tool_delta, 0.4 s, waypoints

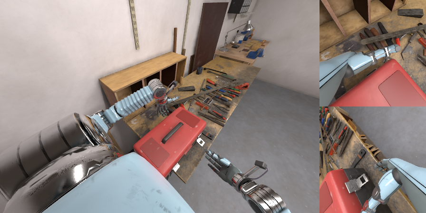R 251 552 222, -71 1 70, 38 85 37, 108, tips 16 23 126, 27 183 112, 6 192 117, -14 184 111, -40 174 81. L 83 501 437, 70 61 -38, 28 -72 -64, 97, tips 110 -75 71, 27 -184 111, 5 -192 117, -15 -186 109, -42 -176 76. Camera 685, 0 71 71, 100 0 0

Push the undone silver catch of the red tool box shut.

R498503503499500500500i500500500m500500500r500500500l500500500 L497497505500500500501t500501500i500500500m500500500r500500500l500500500
